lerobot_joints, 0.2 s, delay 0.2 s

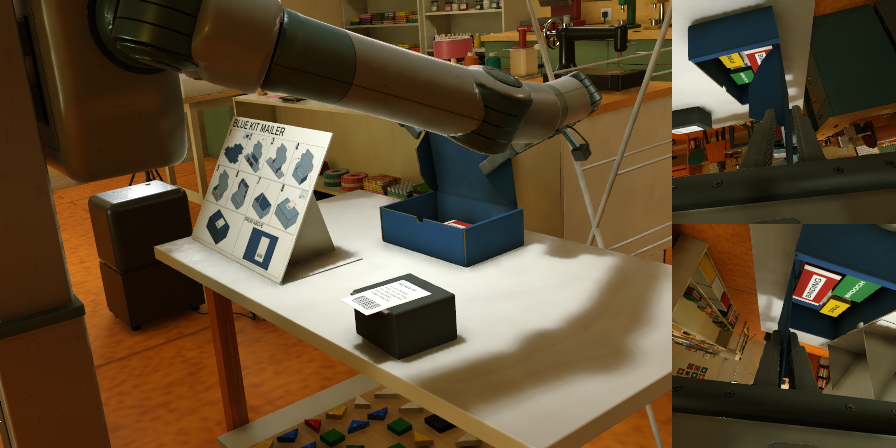R joints 65 18 -64 48 115 -67 -88, 776 -9 161, 1 82 -57, -99 -9 -14, 11. L joints 74 39 -79 62 131 -63 -83, 763 183 216, 10 -80 -59, 99 5 9, 24. Torso joints 775. Base. Camera -246 -1100 516, 49 82 -29, 84 -54 -10
{"right_j1.pos": 65.3, "right_j2.pos": 17.7, "right_j3.pos": -64.4, "right_j4.pos": 47.8, "right_j5.pos": 114.7, "right_j6.pos": -66.6, "right_j7.pos": -87.7, "right_grip.pos": 8, "left_j1.pos": 73.6, "left_j2.pos": 38.9, "left_j3.pos": -79.4, "left_j4.pos": 61.5, "left_j5.pos": 130.6, "left_j6.pos": -63.3, "left_j7.pos": -83.3, "left_grip.pos": 19, "t1.pos": 774.7, "forward.pos": 0.0, "left.pos": 0.0, "turn_left.pos": 0.0}

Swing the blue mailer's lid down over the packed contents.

{"right_j1.pos": 61.4, "right_j2.pos": 21.8, "right_j3.pos": -62.7, "right_j4.pos": 57.7, "right_j5.pos": 112.4, "right_j6.pos": -60.3, "right_j7.pos": -92.1, "right_grip.pos": 0, "left_j1.pos": 82.7, "left_j2.pos": 38.3, "left_j3.pos": -84.3, "left_j4.pos": 67.6, "left_j5.pos": 123.2, "left_j6.pos": -64.1, "left_j7.pos": -69.2, "left_grip.pos": 19, "t1.pos": 774.7, "forward.pos": 0.0, "left.pos": 0.0, "turn_left.pos": 0.0}
